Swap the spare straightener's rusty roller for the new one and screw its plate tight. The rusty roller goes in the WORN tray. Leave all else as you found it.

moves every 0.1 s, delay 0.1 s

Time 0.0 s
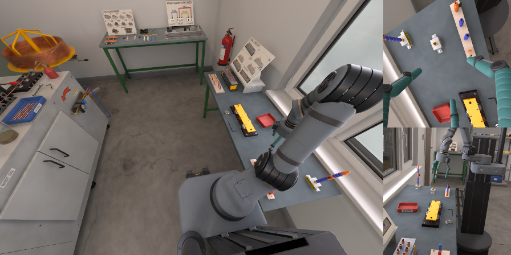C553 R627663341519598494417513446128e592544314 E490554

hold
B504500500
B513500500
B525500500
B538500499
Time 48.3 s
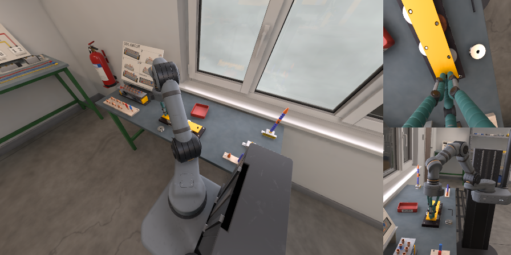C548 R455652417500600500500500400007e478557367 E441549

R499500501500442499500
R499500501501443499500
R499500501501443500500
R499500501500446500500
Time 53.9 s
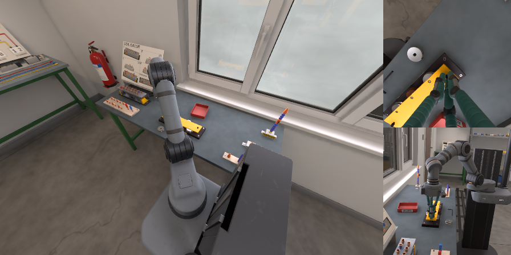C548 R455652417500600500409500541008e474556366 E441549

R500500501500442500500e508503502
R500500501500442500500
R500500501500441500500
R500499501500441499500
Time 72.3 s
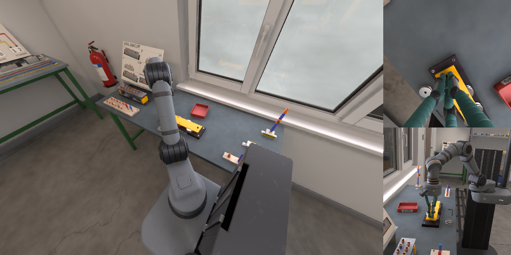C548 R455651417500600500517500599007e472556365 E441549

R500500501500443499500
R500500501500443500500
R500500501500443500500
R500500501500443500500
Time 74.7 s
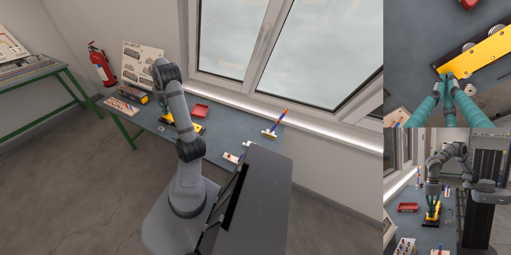C548 R455651417500600500595500468007e480558367 E441549

R500501500
R500502500500500500511
hold
R500501500
hold
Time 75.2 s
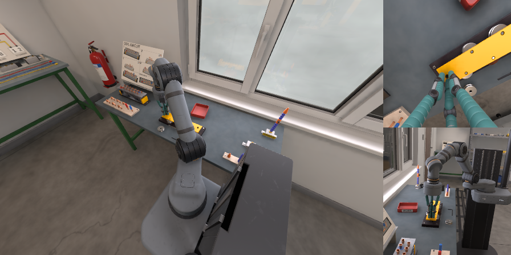C548 R455651417500600500595500468017e480558367 E441549

R500498500
R500485500500503500500
R501473499500508500540
R504476496500523500540
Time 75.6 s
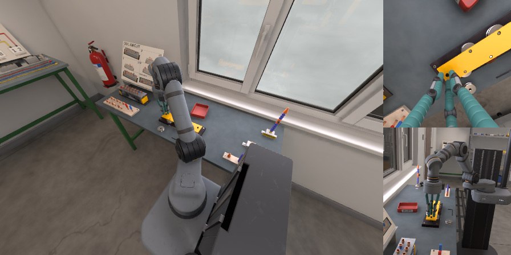C548 R455647417500600500594500465018e481558366 E441549

R508486494500539500540
R509494494500547500540e508494494
R509498494499549501540e508495495
R510500494499549501540e505495495
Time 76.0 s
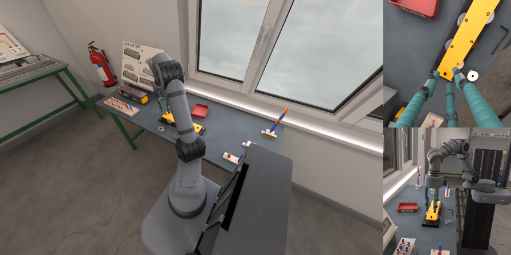C548 R459642415500600501559500420045e483554363 E441549

R508500494500548500540e504495494
R508500493500548500540e503494493
R510500493500549501532
R509500493499549501500
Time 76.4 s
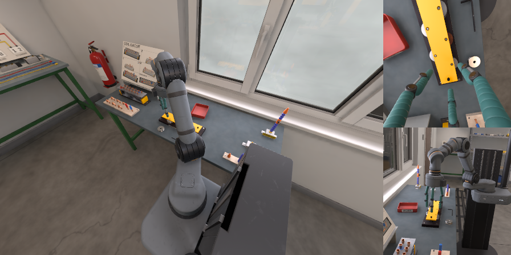C548 R463641412500600500491500400081e485551360 E441549

R508500494499548500500
R509500494499548500500
R509500493500548500500
R510500493500548500500
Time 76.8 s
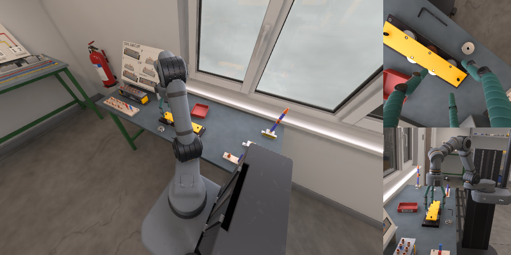C548 R466641409500600500427500432100e486549358 E441549

R509500493500548500500
R509500494500548500500
R508500494500548501500
R509500494500548501500
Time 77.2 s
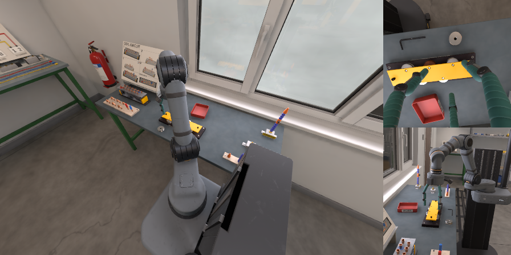C548 R470641407500600500400500498100e486547354 E441549

R509500493500548500500
R509500493499548500500e502497494
R509499494500548500500e503497494
R510500494500548500500
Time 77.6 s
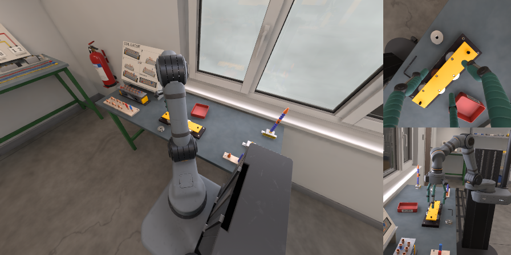C548 R474641404500600500424500565100e487545351 E441549

R509500493500548500500
R508500493500548500500
R509501493500548500500
R509503494500548500500
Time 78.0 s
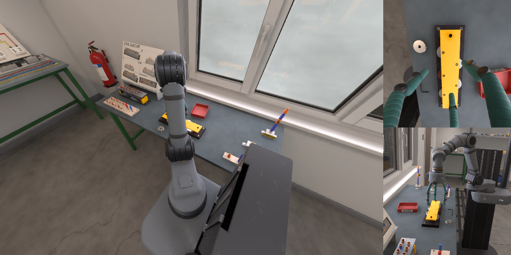C548 R478641401500600500486500599100e487544348 E441549

R508508494500546500500
R506521496500535500500
R504532497500521500500
R502528499500509500500
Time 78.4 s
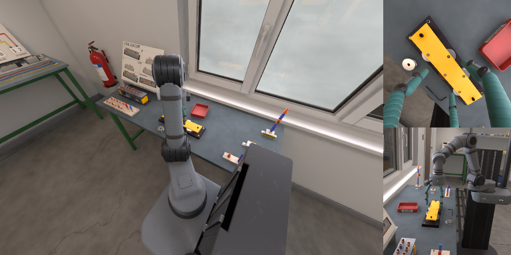C548 R481648399500600500544500590100e485544348 E441549

R501517499500503500470
R500507499
R500502500
hold
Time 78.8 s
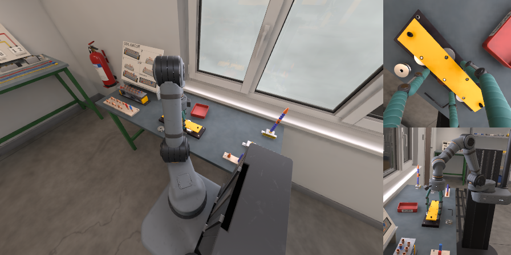C548 R482655399500600500549500587089e485546351 E441549

hold
hold
hold
hold
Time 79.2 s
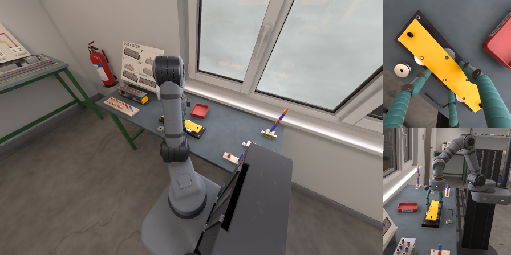C548 R482655399500600500549500587084e485546351 E441549

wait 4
R501500500
hold
hold
R501498500
R501495500
R501487500
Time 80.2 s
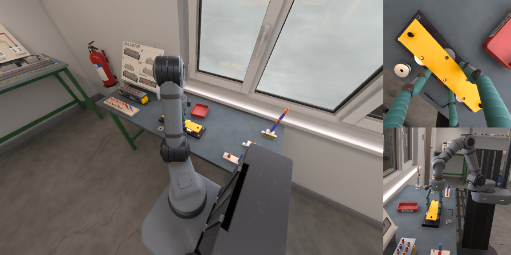C548 R482654399500600500548500588084e485546351 E441549

R503480500500502500500
R514475496500509500500
R528472493500519500500
R541479489500528500500
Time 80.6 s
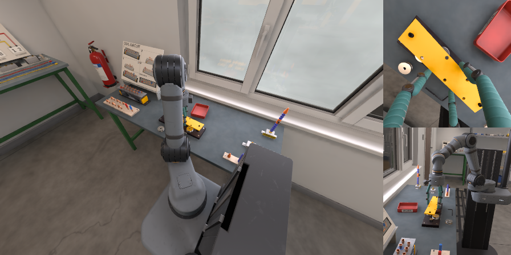C548 R486646398500600500556500583084e487544347 E441549

R550490486500534500500
R553497485499536500500
R554499485499536500500e523498495
R554500486500536499500e523499496
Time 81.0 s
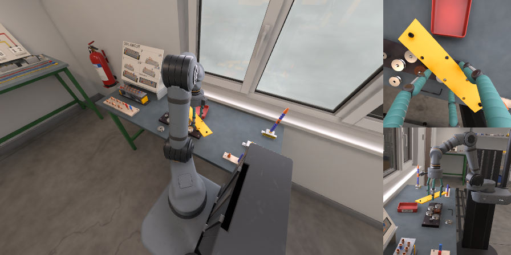C548 R507641393499600500590501545084e494542341 E441549

R554501486500536499500
R553504485500536500500
R549510486500533500500
R534525491500522499500
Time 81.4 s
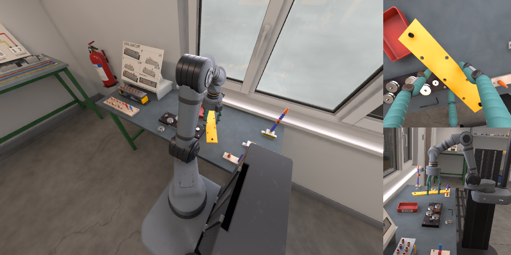C548 R530643387499600500600501491084e504542341 E441549

R516538496499511499500
R504541499
R500535500500500499500
R499523500
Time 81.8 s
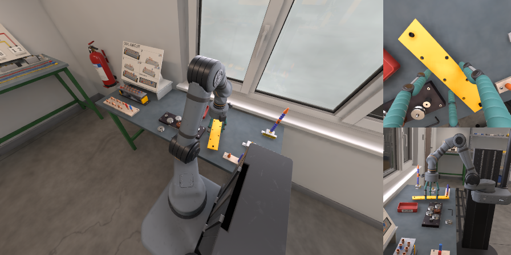C548 R537659385499600499597500476084e512546347 E441549

R498511500
R499503500
R499501500
hold
hold
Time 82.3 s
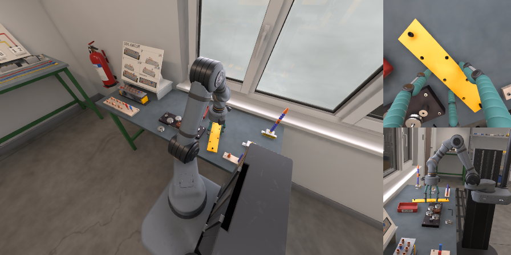C548 R537663386499600500597501476084e514548351 E441549

R499502500500500499516
hold
hold
hold
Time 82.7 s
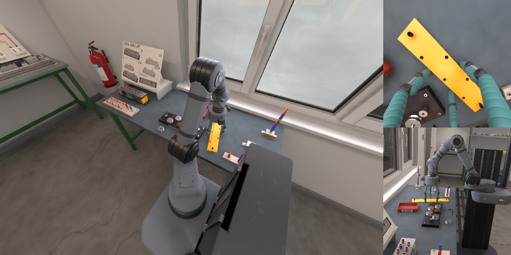C548 R537663386500600499597500476094e514548351 E441549

hold
hold
R500492500
R500478500
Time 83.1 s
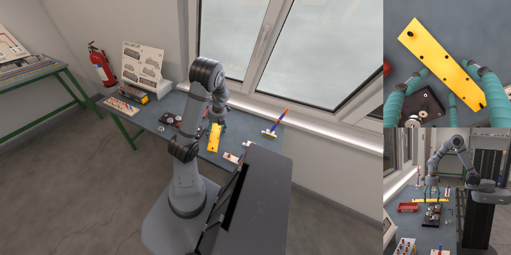C548 R537663385500600499597500476100e514548351 E441549

R499464500500499500500
R498456501500498500500
R487461503500491500460
R468474507500479500500
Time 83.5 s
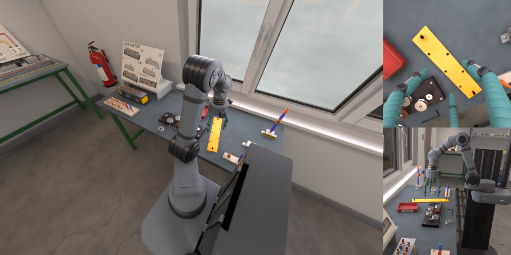C548 R536648386501600501598499479100e509544344 E441549

R453487511499470500500
R448495512499466500500
R449499512499466501500e484499500
R450500511499466501500
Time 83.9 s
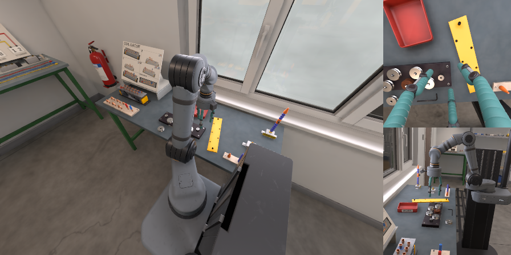C548 R517642390501600500597499523071e499542340 E441549

R450501511500466501500
R448501511500466501500
R449503511500467500500
R451507512500468500500
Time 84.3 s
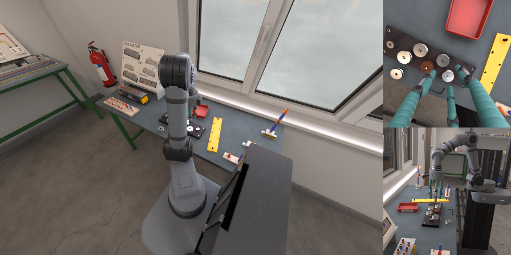C548 R495642394501600499573500568060e492542341 E441549

R461517509500474501500
R478531505501485501500
R492534502501495501500
R499525501
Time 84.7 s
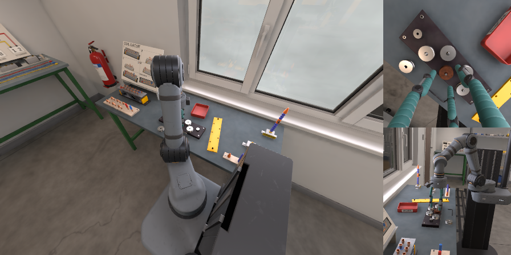C548 R481652397501600499548500588060e484544348 E441549

R501514500501500501474
hold
hold
hold
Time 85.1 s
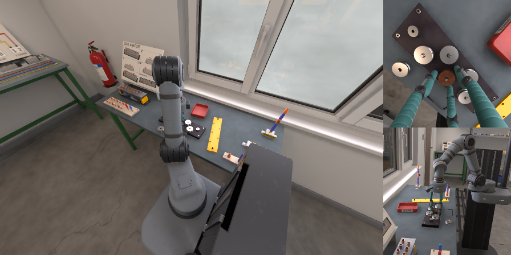C548 R481657397500600500548500588048e484546351 E441549

R500500500
hold
hold
hold
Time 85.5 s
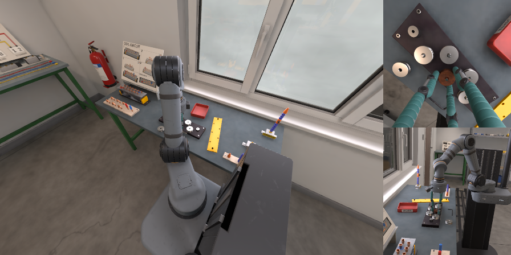C548 R481657397500600500548500588044e484546351 E441549

hold
hold
hold
hold
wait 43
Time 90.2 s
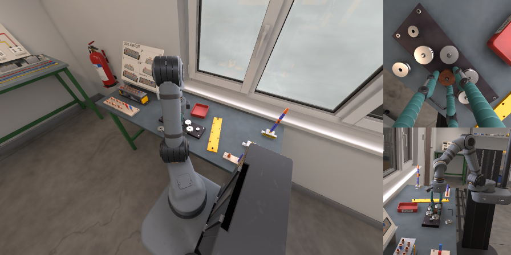C548 R481657397500600500548500588044e484546351 E441549

R501494500
R501487501
R501481501
R503478502
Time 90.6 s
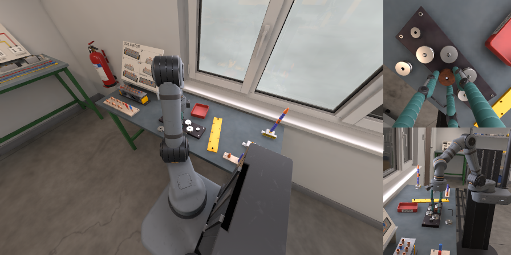C548 R481654397500600500548500588044e484545350 E441549

R512475512
R522477522
R530485531
R534493535
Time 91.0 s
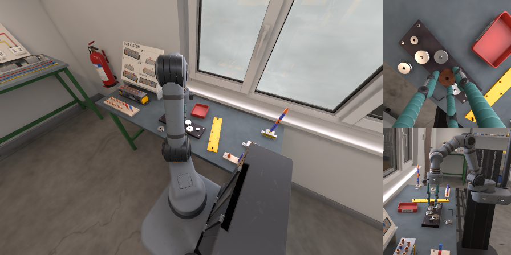C548 R487644404500600500548500588043e487545349 E441549

R536498536
R536499536
R535500535
R534501535
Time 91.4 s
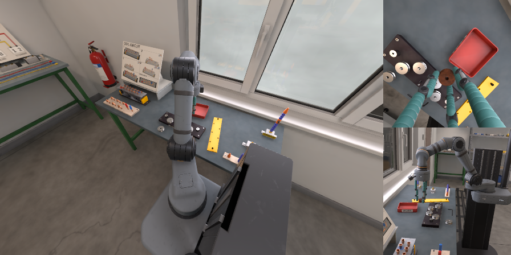C548 R502643419500600499548501588044e496551362 E441549

R532503533
R529506530
R521514522502500499500
R513520513
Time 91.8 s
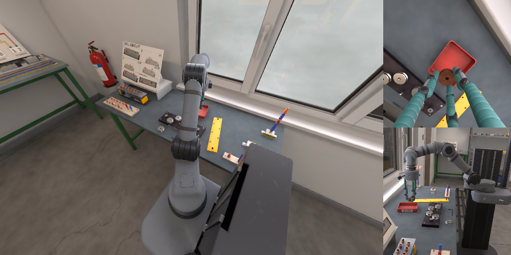C548 R514645433500600499548501588043e505561374 E441549

R505514506
hold
hold
hold
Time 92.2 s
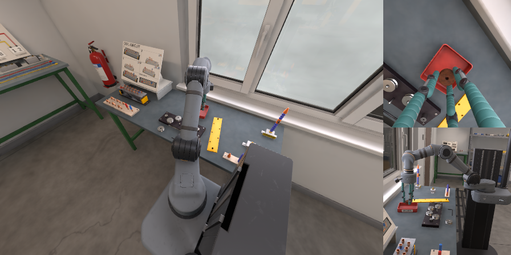C548 R517650435501600501548499588043e507565378 E441549

hold
R498509503501500500500
R497519505
R497522504501500500500
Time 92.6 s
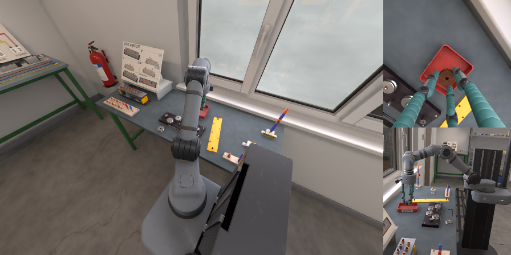C548 R516653436500600502548498588043e507565378 E441549

R499518502
R500512500
R500507500501500500510
R500504500500500500508
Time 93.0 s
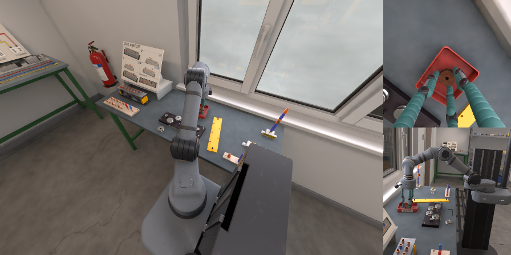C548 R516660437500600502548498588043e506568380 E441549

hold
hold
hold
hold
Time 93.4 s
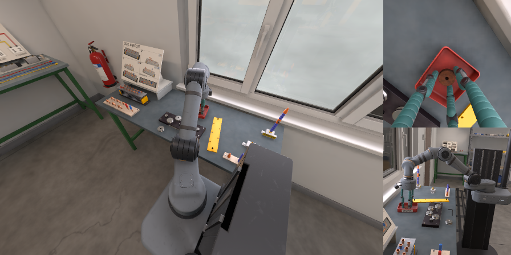C548 R516661437500600502548498588051e506568380 E441549

hold
hold
R500485500
R499470499
R495460495500499500500
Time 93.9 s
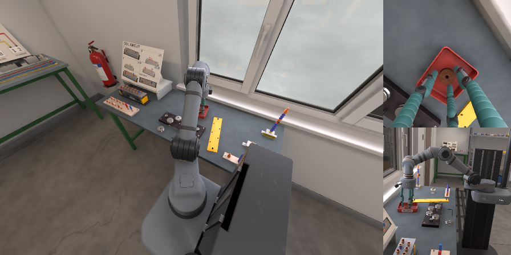C548 R516657437500600502548498588051e506567379 E441549

R487461491500497500515e496482486
R474473484500494500500
R464487476499492500500
R457495472498491500500
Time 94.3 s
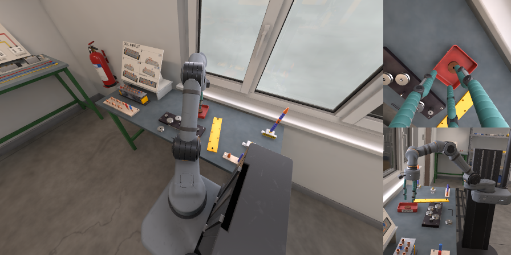C548 R508643431500600503543497590060e503559373 E441549

R456498471498491500500
R457500471499490500500
R457500471499490500500
R457500472499491500500
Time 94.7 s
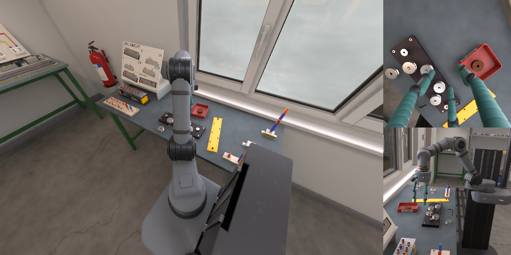C548 R490642419500600502529498596066e493551362 E441549

R457500472499491500500
R457500472498490500500
R457500471498490500500
R457501472499491500500
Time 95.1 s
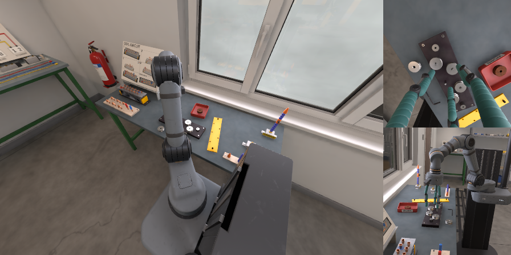C548 R471642406501600501515499599066e483546353 E441549

R457502472499491500500
R457506472499491500500
R461512474499491501500
R475523483499494501500e488502502
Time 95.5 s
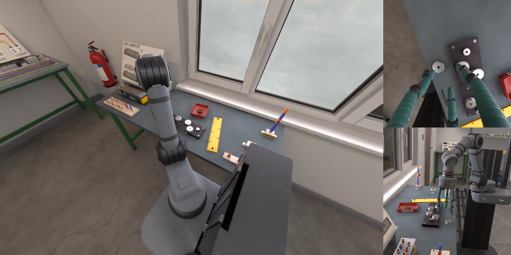C548 R453644393501600501502499600066e474544345 E441549

R491529494
R499521500
hold
R500500499
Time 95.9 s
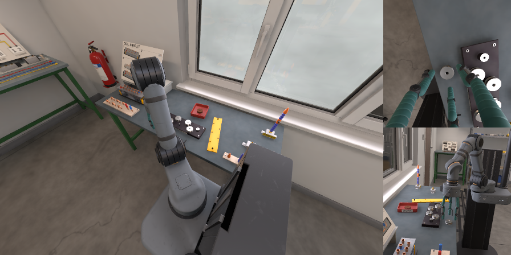C548 R449654390500600500498500600066e469546346 E441549

hold
R501502501
R501511501
R501521500
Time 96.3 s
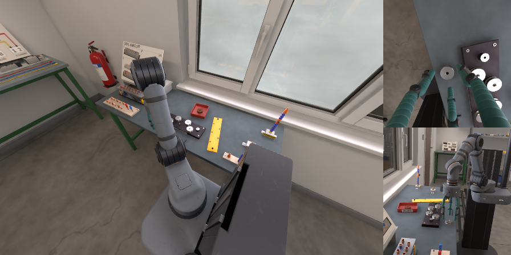C548 R449654390500600500498500600066e469546347 E441549

R501521500
R500514500
R500506500
hold
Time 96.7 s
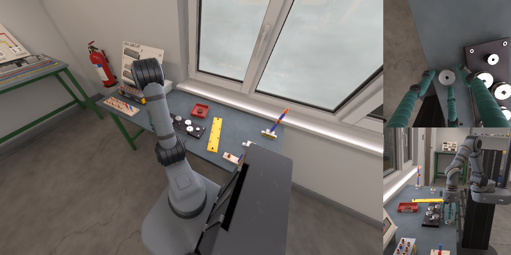C548 R449662390500600500498500600066e468548351 E441549

hold
R500500500500500500468
hold
hold
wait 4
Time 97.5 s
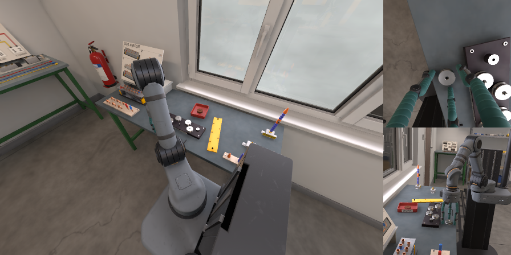C548 R449662390500600500498500600063e468548351 E441549

hold
hold
hold
hold
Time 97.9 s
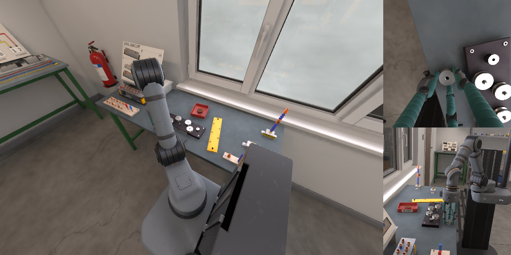C548 R449662390500600500498500600042e468548351 E441549

R500500500500500500491
hold
hold
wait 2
R500487500
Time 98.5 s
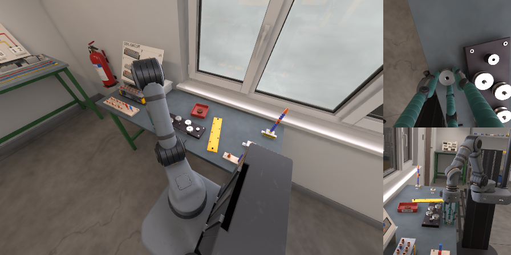C548 R449662390500600500498500600041e468548351 E441549

R500474500
R503463501500501500500
R508460502500504500500
R523470505500511500500
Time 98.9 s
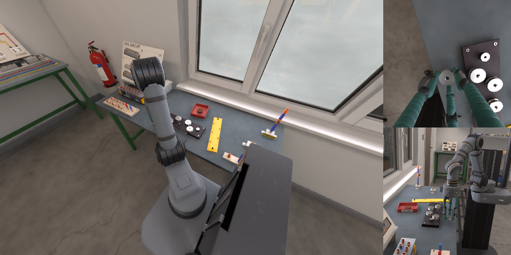C548 R450652390500600500499500600041e470545346 E441549

R538485507500518500500
R546495509499521500500
R546499509499521500500
R543502508500520499500
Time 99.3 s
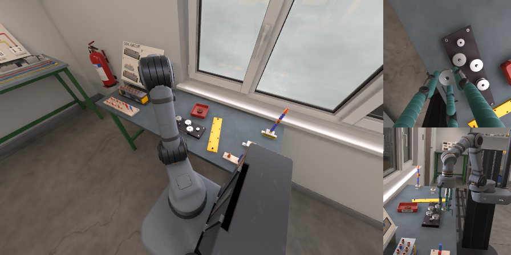C548 R463644393500600500521500598041e478543343 E441549

R539505507500518499500
R528513505500513499500
R516519503500508500500
R506514501
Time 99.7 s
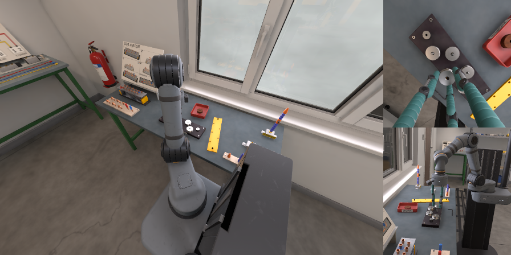C548 R479647397500600500546501589041e485544346 E441549

hold
R500499500501500499500
hold
hold
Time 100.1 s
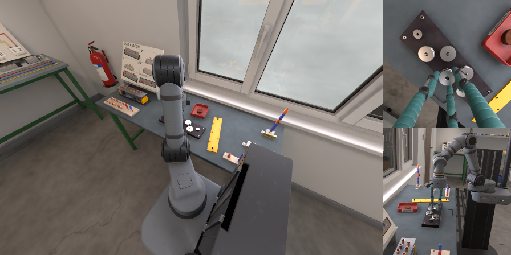C548 R481651397500600500548500587041e485544348 E441549

R499502499
R498504498
R498506498
R500507499
